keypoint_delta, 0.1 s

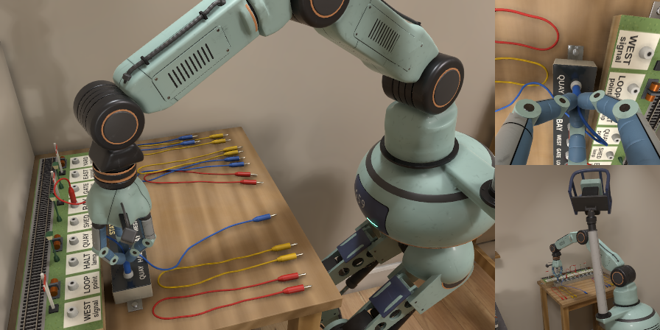R -196 532 544, -6 100 1, -99 -6 14, 1, tips 0 -8 145, 7 4 145, -8 4 145. Base. Camera 612, 0 55 83, 100 0 0

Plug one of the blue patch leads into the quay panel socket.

R499516501498500501507500499t500506497i491495496m509495496 B500500500
